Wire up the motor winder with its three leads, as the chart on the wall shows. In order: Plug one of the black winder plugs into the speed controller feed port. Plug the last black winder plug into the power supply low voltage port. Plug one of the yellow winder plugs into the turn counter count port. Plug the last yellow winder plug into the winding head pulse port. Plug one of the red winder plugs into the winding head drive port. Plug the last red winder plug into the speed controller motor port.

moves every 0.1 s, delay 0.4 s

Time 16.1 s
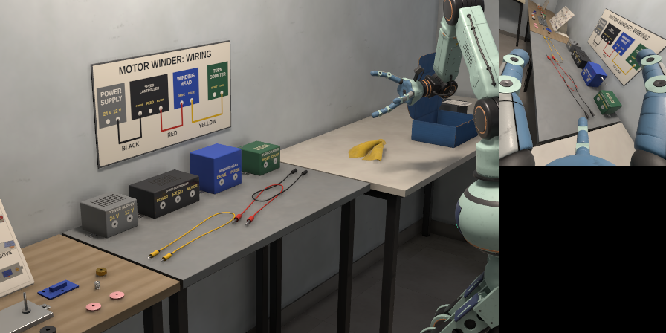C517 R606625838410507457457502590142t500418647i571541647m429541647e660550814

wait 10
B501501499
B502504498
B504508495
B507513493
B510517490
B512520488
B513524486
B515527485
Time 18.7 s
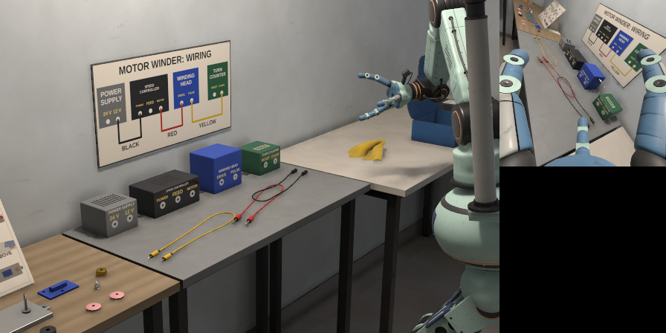C517 R591625827406507467467502594142t500418647i571541647m429541647e641550796

B521536479
B520535479
B519534480
B518532482
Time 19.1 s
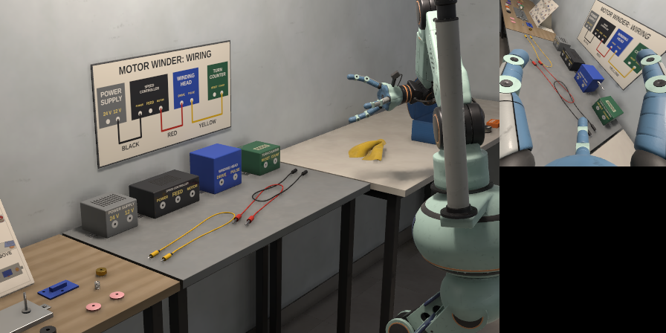C517 R581625821404507474474502596142t500418647i571541647m429541647e628550786

B517529484
B515525485
B513522486
B510519489
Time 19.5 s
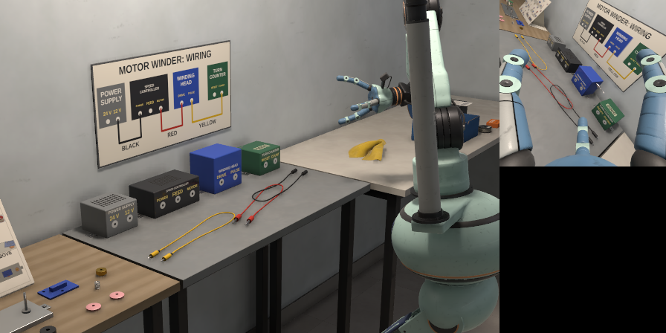C517 R571625815402507480480502598142t500418647i571541647m429541647e617550778

B508516491
B507512493
B505507496
B502503498
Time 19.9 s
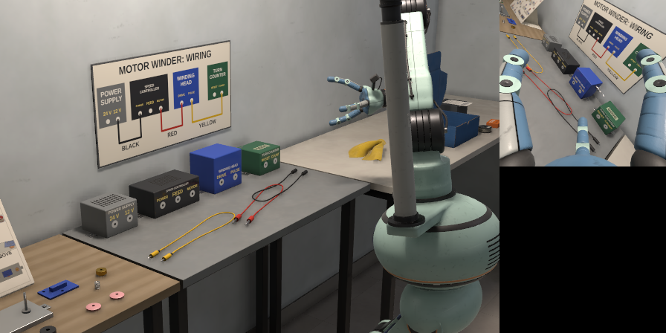C517 R564625812402507484484502599142t500418647i571541647m429541647e608550773

hold
hold
hold
hold
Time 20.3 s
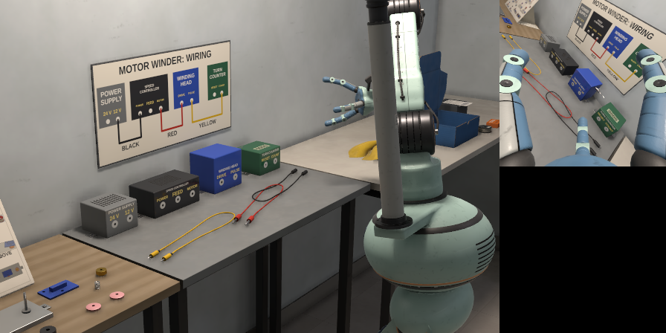C517 R560625810401507486486502599142t500418647i571541647m429541647e605550772

R498501504504499496500t500509500i492495500m508495500
R496503507508498492500t500512500i490494500m510494500
R495503508510498490500t500511500i491495500m509495500
R494504510512499489500t500508499i491495499m509495499
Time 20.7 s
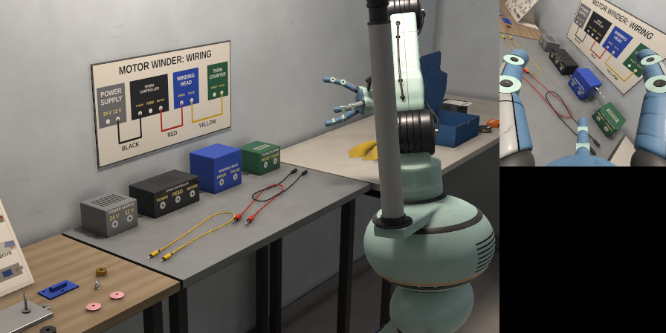C517 R561625811401507486486502599142t500418647i571541647m429541647e606550772

R492506513514500485500t500506500i491495500m509495500
R490506516516500481500t500505500i491495500m509495500
R489507518517501478500t500506500i490494500m510494500
R488508520517504476500t500507500i490494500m510494500
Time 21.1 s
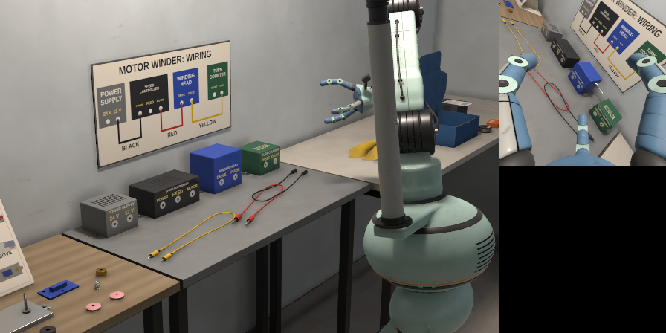C517 R559626813403520485483492598122t500431647i560535647m440535647e603547768

R487508520516506476500t500508500i490494500m510494500
R487508520514507475500t500508500i490494498m510494498
R486509521512509474500t500508500i490494494m510494494
R485510523511511474500t500508500i490494490m510494490
